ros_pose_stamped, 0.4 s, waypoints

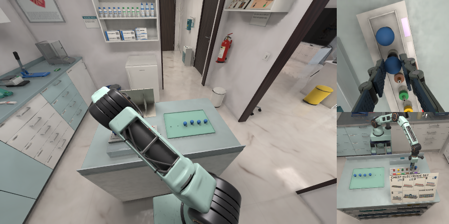R 547 371 948, 0 -1 -100, 100 0 0, 29. Base. Camera 2 122 1573, 72 -11 -68, -16 -99 0
pose: {position: {x: 0.5466, y: 0.3713, z: 0.9481}, orientation: {x: 0.706, y: 0.708, z: -0.004, w: 0.002}}
gripper: {position: 0.0287}
base: {forward: 0.0000, left: 0.0000, turn_left: 0.000}

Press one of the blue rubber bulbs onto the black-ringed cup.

pose: {position: {x: 0.5467, y: 0.3717, z: 0.9370}, orientation: {x: 0.704, y: 0.710, z: -0.004, w: 0.003}}
gripper: {position: 0.0191}
base: {forward: 0.0001, left: -0.0007, turn_left: 0.000}
